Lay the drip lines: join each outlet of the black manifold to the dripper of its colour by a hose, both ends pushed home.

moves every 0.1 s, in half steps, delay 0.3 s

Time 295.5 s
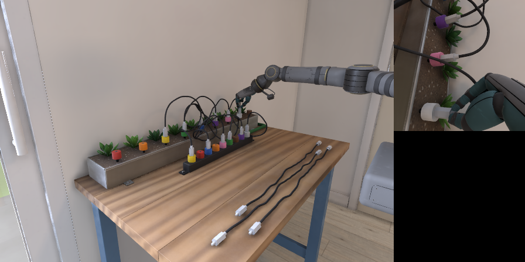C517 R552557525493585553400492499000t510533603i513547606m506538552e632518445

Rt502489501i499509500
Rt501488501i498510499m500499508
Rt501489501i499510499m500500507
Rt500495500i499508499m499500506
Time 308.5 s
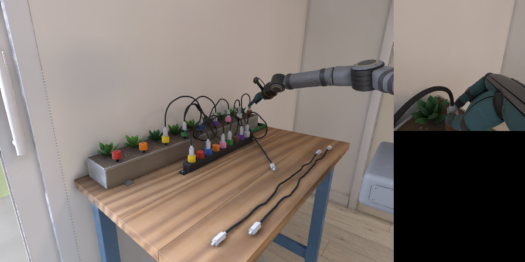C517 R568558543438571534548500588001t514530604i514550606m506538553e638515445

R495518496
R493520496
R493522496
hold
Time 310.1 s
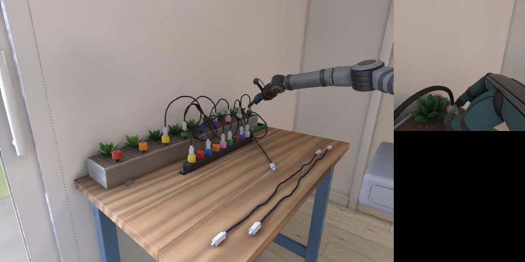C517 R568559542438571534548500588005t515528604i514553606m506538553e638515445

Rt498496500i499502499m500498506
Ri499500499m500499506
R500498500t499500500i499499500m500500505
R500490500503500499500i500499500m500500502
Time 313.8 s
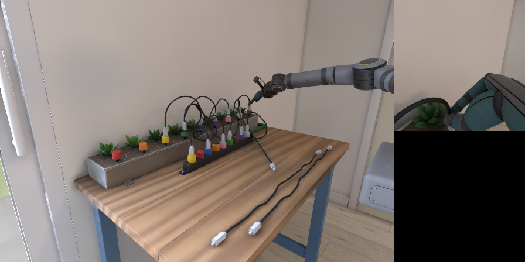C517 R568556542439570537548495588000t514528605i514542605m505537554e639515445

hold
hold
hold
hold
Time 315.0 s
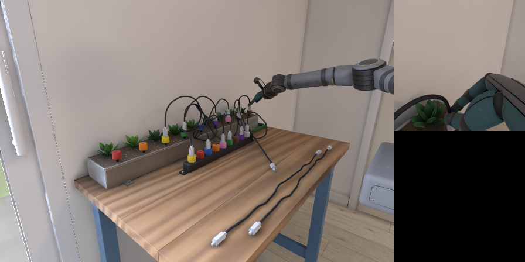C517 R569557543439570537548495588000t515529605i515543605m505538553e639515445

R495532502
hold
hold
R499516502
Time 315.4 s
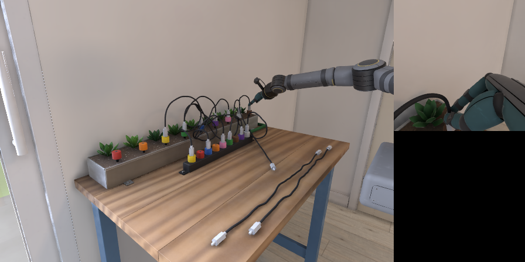C517 R569557543439570537548495588000t516529605i515543605m505538553e639515445

R501502503t499519493i502482492
R503500503t498513495i501489495m500499502
R501500503t497501499i499503499m500498506
Rt497493500i498513500m500500506
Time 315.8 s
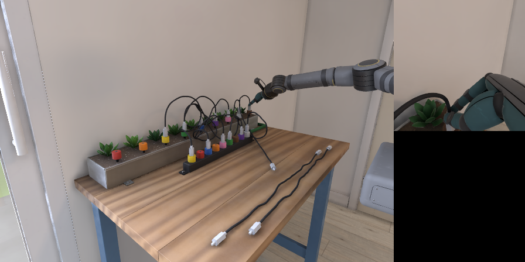C517 R569557543439570537548495588000t516529605i515543605m505538553e639515445

Rt497492500i498515500m500499507
Rt497492500i498514500m500500505
Rt497493500i499506500
Rt499498500i500501500
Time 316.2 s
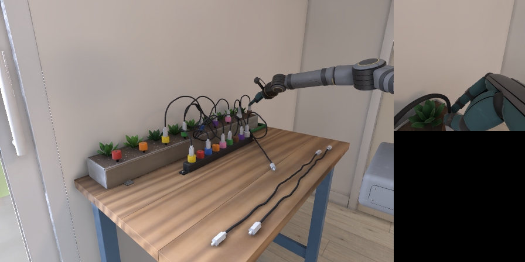C517 R569557543439571537547495588004t515527604i514549605m505537558e639515445

R501496498
R511484491t500502500
R525468483
R543446474
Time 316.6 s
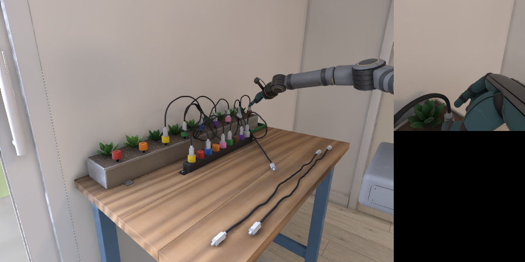C517 R569557543439571536547495588015t512520604i513558605m505537562e639515445

R553428468e575448485
R558406461500498500500e582438477
R557390456500492500500e584434470
R552382446498480499500e588432460
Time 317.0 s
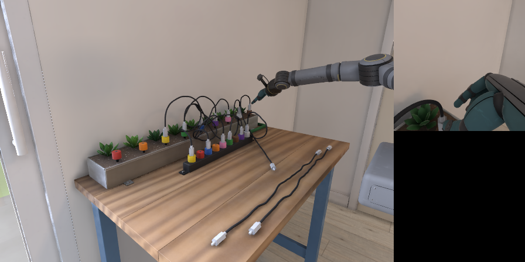C517 R573552541439571537548495588014t512521604i513558605m505537562e644511445

R546390433498468499500e590438453
R534424414498458499500e596458448
R522464398498452499500
R512502392497448501500
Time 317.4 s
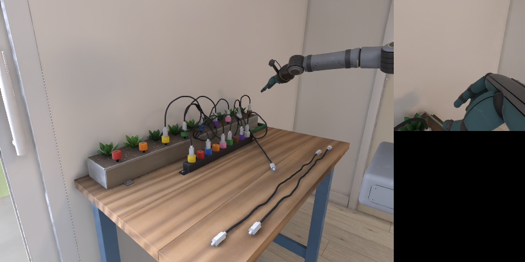C517 R583534533437571532541496591013t512521604i513558605m505537562e660499439

R503526393496446501500
R498536400496446501500
R495538403496446501500
R491536408497446501500e556562483
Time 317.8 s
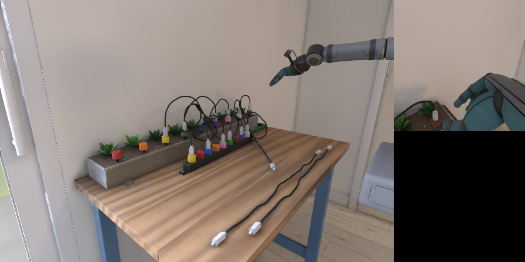C517 R586530519432571517520496598013t512521604i513558605m505537562e671496433

R489532409497446501500e548572489
R484528412497446501500e538576494
R479522414497446501500e526574498
R474518415497446501500e513572505
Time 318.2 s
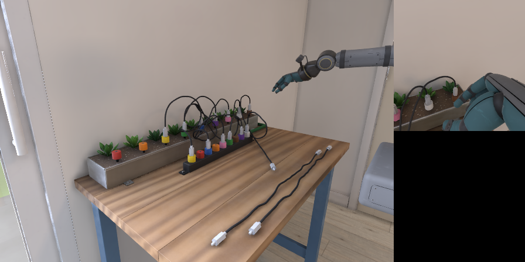C517 R585536501430571494489498599013t512521604i513558605m505537562e683503428

R472516416498446499500e506566506
R470512416498446499500e496560511
R467510417496448499500e492552512
R465508416496448499500e483544518
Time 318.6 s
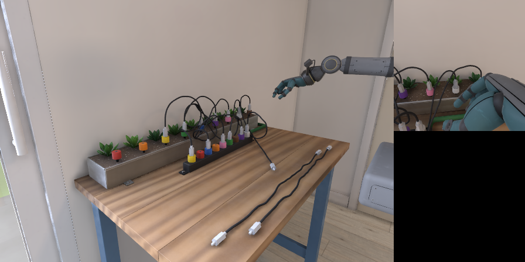C517 R582539487434571474462499592013t512521604i513558605m505537562e686514428

R463508416496448499500e479542518
R464508414498446499500
R463510411499446497500
R462510409499448497500
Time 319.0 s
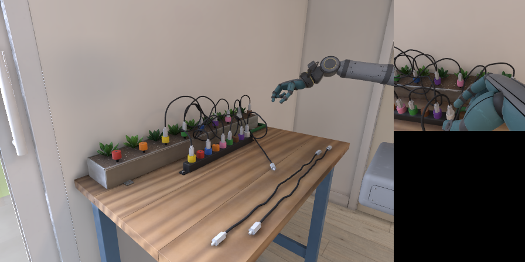C517 R577540474445571456438500578013t512521604i513558605m505537562e684521431

R460514406499448497500
R458524405498448499500e460528524
R460538406498448499500e456534525
R462562413499448497500e452542524
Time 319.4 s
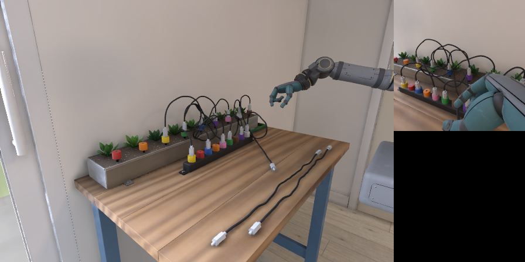C517 R572542459460571442419501558013t512521604i513558605m505537562e680525434

R465586423499448497500e449550520
R471610435499450497500e449542519
R478624448499456497500e450534517
R482626460499468497500e466516512
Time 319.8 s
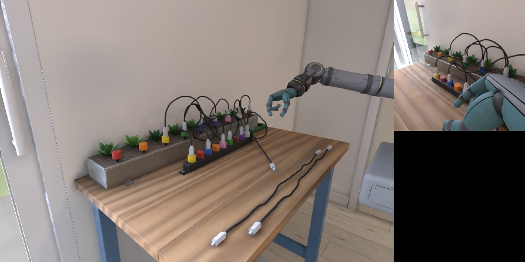C517 R567550445478571433406502533013t512521604i513558605m505537562e673531438

R488616468e477514507
R491598476e489516501
R494576481e494510500
R496550488e496504501
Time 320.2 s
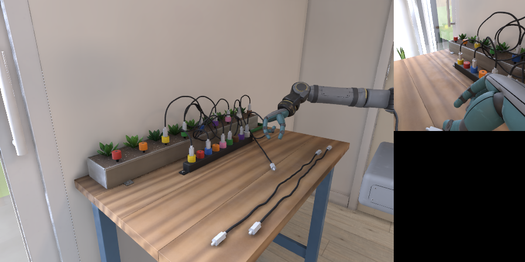C517 R564569437493570429401504514013t512521604i513558605m505537562e666535440

hold
hold
R500502500
hold
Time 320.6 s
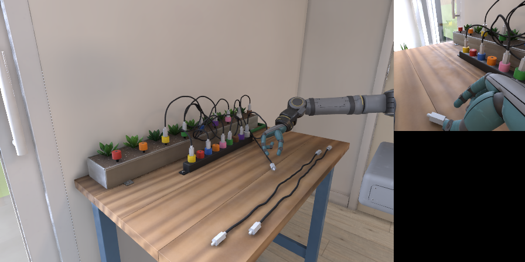C517 R563579435494570429401504513013t512521604i513558605m505537562e665537440

hold
R498506489
R495516477500498500500
R493526466
R491532463
R493534472
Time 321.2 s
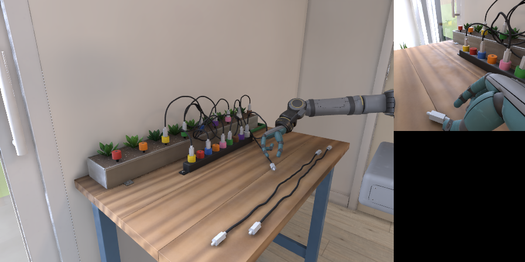C517 R563579434494570429401504513013t512521604i513558605m505537562e666537440

R495532484
R498522493e497500501
hold
hold
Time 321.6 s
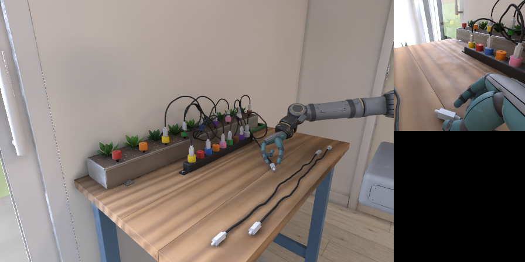C517 R562584429494570429401504512013t512521604i513558605m505537562e665538439

Rt500502500i499498500
Rt500505500i499496500
hold
Rt500505500i499495500
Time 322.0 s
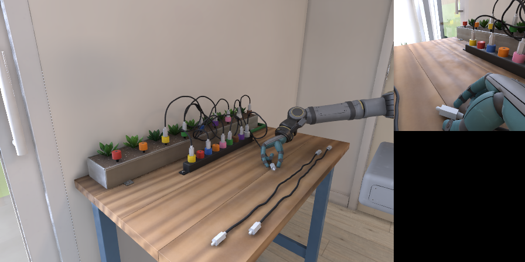C517 R562586429494570429401503512013t513521604i514557605m505537562e665538440

Rt500504500i500495500
Rt500504500i500494500
Rt500504500i500493499
Rt500501500i500492499
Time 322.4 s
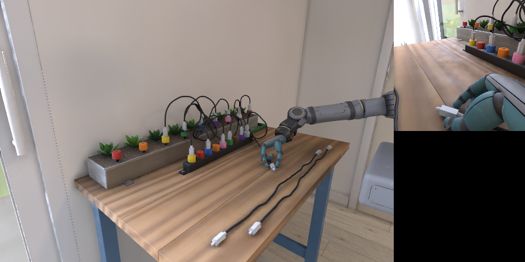C517 R562585429493570429401503512007t513526604i513556606m505537562e665538440

Rt501511496i502485495m500500499
Rt503523490i504474489m500500497
Rt504532483i506467482
Ri506470483m500500497
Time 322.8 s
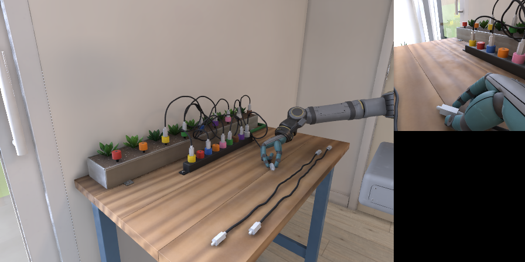C517 R562585429493570429401503512005t513528605i513554606m505537562e665538440

Rt504531483i506469483m500500497
hold
Rm500500497
hold
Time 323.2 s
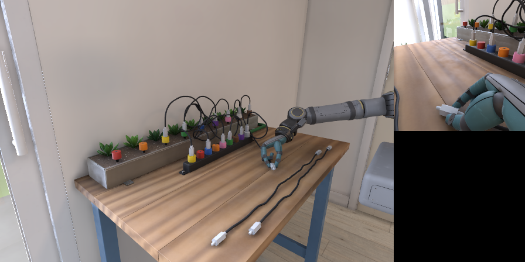C517 R562586429494570429401503512001t513530604i513551605m505537559e665538440

hold
R500486500t504528486i506471485m500500498
R499464502503498499500t503526487i505473486m500500498
R497438503511496499500t504525488i505474487m500500498
R494420504522492499500t503519492i504480491m500500498
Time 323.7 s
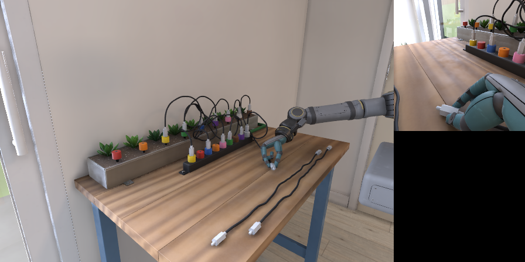C517 R562586429494570429401503512001t513531604i513551605m506537556e665538440

R490416505533488496500t503511496i502488496m500501498e491428514
R487416506541484497500i502489496
R484422509545482498500
R482430515549482500500
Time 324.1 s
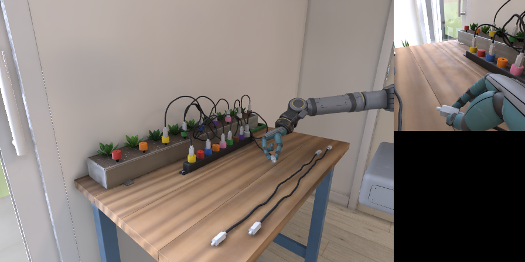C517 R561576429496576436400503509002t512529604i513551605m506537553e665529441

R482440521549482500500
R480448527548482502500
R482458534547482504500
R481466538549480504500
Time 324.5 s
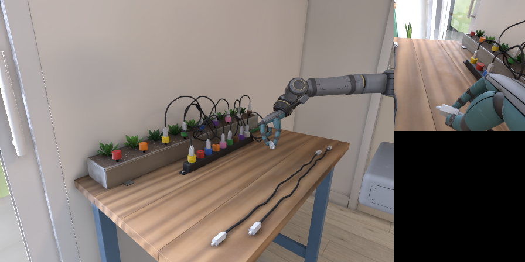C517 R559565432502590456400503501003t512529604i513551605m506538552e662518443

R482472540549480506500
R481478542549480506500
R483484543548482508500e491474497
R484488545550482509500e492482497
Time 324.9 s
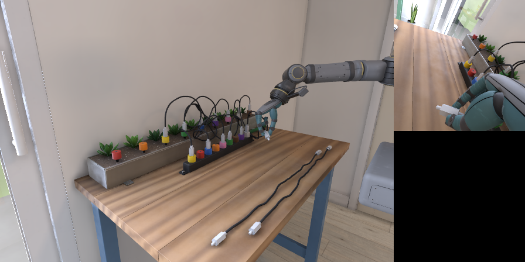C517 R556559438503598481400502491003t512529604i513551605m506538552e658510443

R484490545549482511500e497484497
R484492545549482511500
R484494545549482512500
R484496547549482512500
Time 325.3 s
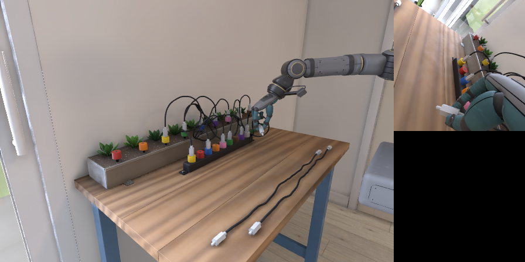C517 R554557446500600507402501481003t512529604i513551605m506538552e657506442

R483498549546480514500
R481498550546480514500
R479500554545480516500e502506501
R477504555547482516500e501512503
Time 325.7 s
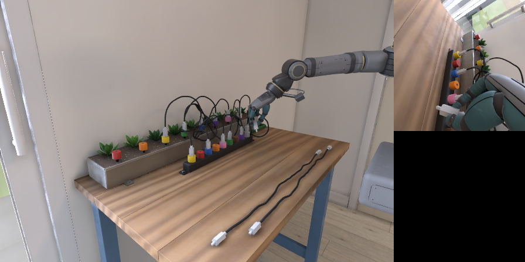C517 R551556454491594532404500472003t512529604i513551605m506538552e657504441

R472510558545482517500
R465518560542482519500
R460532556535484516500
R458544549526488511500
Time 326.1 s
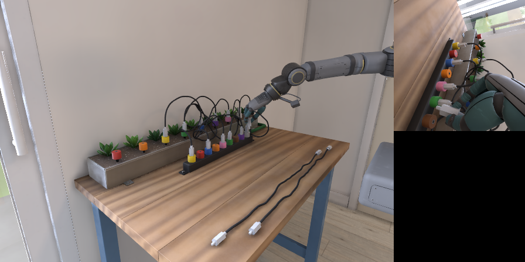C517 R547556463479583552407500462003t513529604i513551605m506538552e657505442

R467550535516494508500t502513496
R478550520t502512496i501490497
R490536509
hold
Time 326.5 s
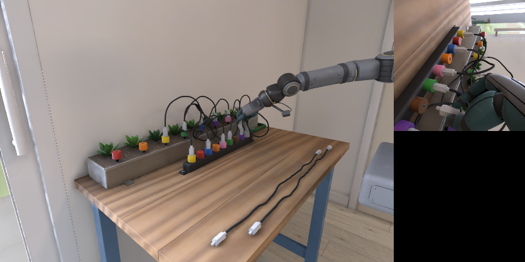C517 R541561470470573562410500456003t513529604i513551605m506538552e654508443

Ri502489497
hold
hold
hold
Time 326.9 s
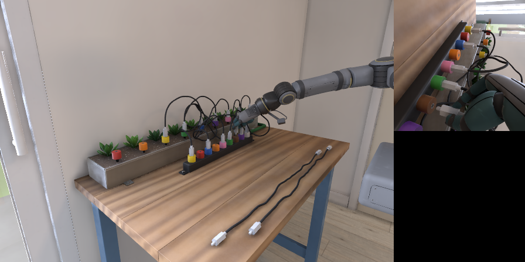C517 R539566472469571563410500456003t512529604i513551605m506538552e652513444

hold
hold
hold
hold
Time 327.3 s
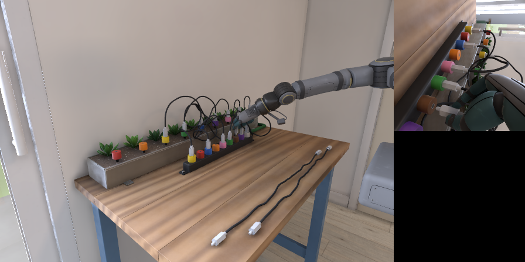C517 R539566472469571563410500456003t513529604i513551606m506538552e652513444

R500504500497500501500
R497508501
R497510501
R497510501497500501500
R500510500
R500508500
R502508501
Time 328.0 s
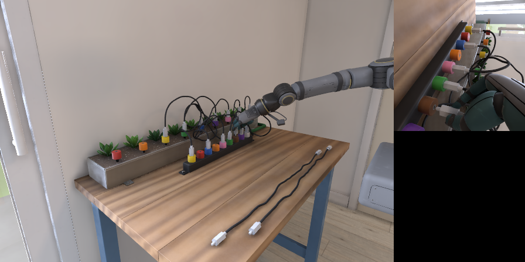C517 R539568472468571563410499456003t513529604i513551606m506538552e651514445

R501508503
hold
R501506503t503513496i501488496
Rt504515495i502485495
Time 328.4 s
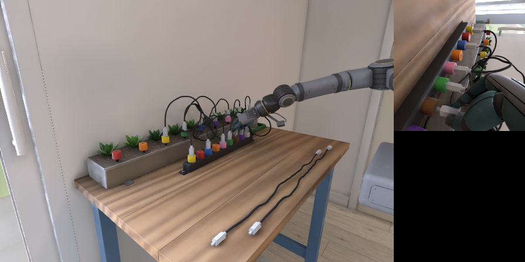C517 R539569472468571562410498456003t512529604i513551606m506538552e651515445

Rt505517494i503483494
Rt505519492i504481492
Rt505521491i504478491
Rt505523490i503476489
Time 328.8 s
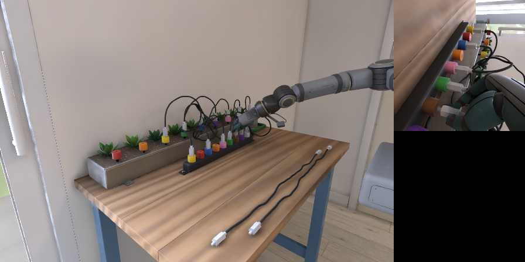C517 R539569472468571562410498456002t512530604i513551606m506538552e652515445

Ri500476488
Ri504477489
hold
Rt506527487i505474487
